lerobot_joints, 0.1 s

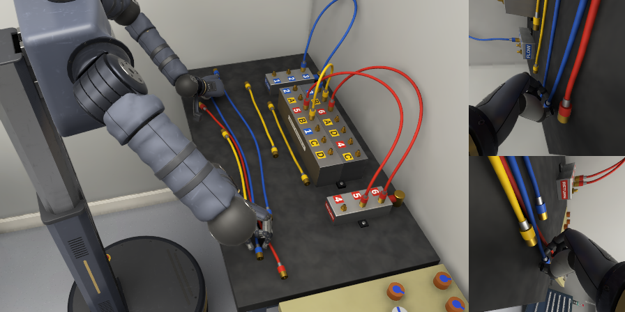R joints 36 46 -100 107 0 -104 87, 333 -339 863, -19 -65 -74, 96 -29 0, 10, tips 15 29 124, 16 65 125, 6 43 74, -10 40 66, -21 39 60. L joints 39 43 -94 97 -10 -83 64, 458 301 863, 9 68 -73, -99 14 1, 10, tips 15 -29 124, 15 -65 125, 7 -43 74, -10 -40 66, -21 -39 59. Torso joints 881. Base. Camera 8 -914 1888, 28 63 -72, 91 -41 0
{"right_j1.pos": 36.2, "right_j2.pos": 46.3, "right_j3.pos": -99.9, "right_j4.pos": 106.6, "right_j5.pos": 0.0, "right_j6.pos": -103.9, "right_j7.pos": 86.7, "right_grip.pos": 10, "right_thumb_x.pos": 15.0, "right_thumb_y.pos": 29.2, "right_thumb_z.pos": 124.1, "right_index_x.pos": 15.6, "right_index_y.pos": 64.8, "right_index_z.pos": 125.0, "right_middle_x.pos": 6.2, "right_middle_y.pos": 43.5, "right_middle_z.pos": 74.0, "right_ring_x.pos": -9.6, "right_ring_y.pos": 40.2, "right_ring_z.pos": 65.6, "right_little_x.pos": -21.4, "right_little_y.pos": 39.3, "right_little_z.pos": 59.6, "left_j1.pos": 39.3, "left_j2.pos": 42.8, "left_j3.pos": -94.0, "left_j4.pos": 97.2, "left_j5.pos": -9.7, "left_j6.pos": -82.5, "left_j7.pos": 63.6, "left_grip.pos": 10, "left_thumb_x.pos": 14.9, "left_thumb_y.pos": -29.1, "left_thumb_z.pos": 124.5, "left_index_x.pos": 15.5, "left_index_y.pos": -64.6, "left_index_z.pos": 125.3, "left_middle_x.pos": 6.5, "left_middle_y.pos": -43.4, "left_middle_z.pos": 73.9, "left_ring_x.pos": -9.7, "left_ring_y.pos": -39.9, "left_ring_z.pos": 65.7, "left_little_x.pos": -21.3, "left_little_y.pos": -38.9, "left_little_z.pos": 59.2, "t1.pos": 880.5, "forward.pos": 0.0, "left.pos": 0.0, "turn_left.pos": 0.0}

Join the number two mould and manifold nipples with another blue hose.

{"right_j1.pos": 36.2, "right_j2.pos": 46.3, "right_j3.pos": -99.9, "right_j4.pos": 106.6, "right_j5.pos": 0.1, "right_j6.pos": -103.8, "right_j7.pos": 86.7, "right_grip.pos": 4, "right_thumb_x.pos": 15.0, "right_thumb_y.pos": 34.2, "right_thumb_z.pos": 123.1, "right_index_x.pos": 15.6, "right_index_y.pos": 60.9, "right_index_z.pos": 124.1, "right_middle_x.pos": 6.2, "right_middle_y.pos": 43.5, "right_middle_z.pos": 71.1, "right_ring_x.pos": -9.6, "right_ring_y.pos": 40.2, "right_ring_z.pos": 62.6, "right_little_x.pos": -21.4, "right_little_y.pos": 39.3, "right_little_z.pos": 56.6, "left_j1.pos": 39.3, "left_j2.pos": 42.8, "left_j3.pos": -94.0, "left_j4.pos": 97.2, "left_j5.pos": -9.7, "left_j6.pos": -82.6, "left_j7.pos": 63.6, "left_grip.pos": 3, "left_thumb_x.pos": 14.9, "left_thumb_y.pos": -34.0, "left_thumb_z.pos": 124.5, "left_index_x.pos": 15.5, "left_index_y.pos": -60.6, "left_index_z.pos": 125.3, "left_middle_x.pos": 6.5, "left_middle_y.pos": -43.4, "left_middle_z.pos": 74.1, "left_ring_x.pos": -9.8, "left_ring_y.pos": -39.9, "left_ring_z.pos": 65.7, "left_little_x.pos": -20.7, "left_little_y.pos": -39.2, "left_little_z.pos": 59.1, "t1.pos": 880.5, "forward.pos": 0.0, "left.pos": 0.0, "turn_left.pos": 0.0}
